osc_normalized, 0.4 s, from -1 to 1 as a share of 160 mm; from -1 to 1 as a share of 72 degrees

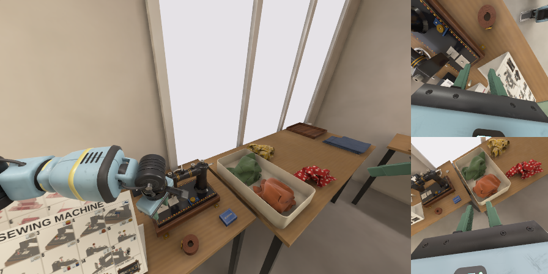R 376 -409 1249, 66 17 -73, 24 -97 -1, 30. L 429 165 1022, 20 10 -97, -91 39 -15, 41. Base. Camera 118 2 1463, 89 2 -45, 2 -100 0

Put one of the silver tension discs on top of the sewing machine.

[0.000, 0.000, 0.000, 0.000, 0.000, 0.000, 0.46, -0.471, 0.515, 0.132, -0.055, 0.044, 0.297, 0.25, 0.000, 0.000, 0.000]
